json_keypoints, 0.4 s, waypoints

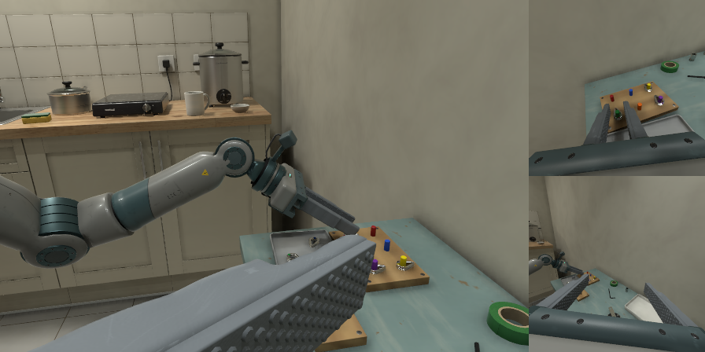R 628 -113 1098, 72 66 -22, 66 -75 -6, 128. L 803 436 846, 82 -18 -54, -21 -98 0, 31. Camera 543 -151 1172, 15 93 -34, 99 -17 -2
{"right": {"points": [541.7, -191.6, 1124.4, 579.2, -57.5, 1102.6, 677.3, -168.0, 1094.0]}, "left": {"points": [704.3, 456.6, 911.1, 797.3, 410.7, 845.7, 808.0, 460.5, 845.8]}}

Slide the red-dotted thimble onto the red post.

{"right": {"points": [541.8, -191.8, 1124.2, 579.3, -57.7, 1102.4, 677.4, -168.1, 1093.9]}, "left": {"points": [704.2, 456.5, 898.0, 797.3, 410.7, 832.6, 807.9, 460.5, 832.6]}}
